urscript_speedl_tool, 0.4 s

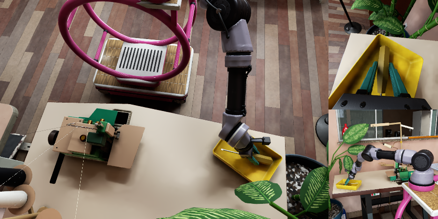R 326 930 153, 54 81 -23, -26 -11 -96, 33. Camera 964, -6 92 38, 100 6 0

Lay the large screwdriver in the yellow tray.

speedl(in_tool([-0.011, -0.003, 0.017, 0.02, 0.00, -0.02]), a=5)
rq_move(89)
